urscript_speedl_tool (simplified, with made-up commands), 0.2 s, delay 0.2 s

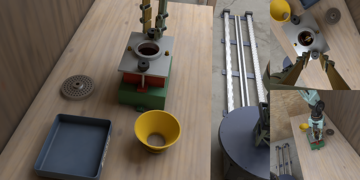R 66 546 824, 0 100 0, -67 0 74, 44. Camera 1555, 1 72 70, 100 -1 0

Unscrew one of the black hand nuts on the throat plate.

speedl(in_tool([0.000, 0.000, 0.004, -0.01, 0.04, 0.43]), a=5)
rq_move(249)
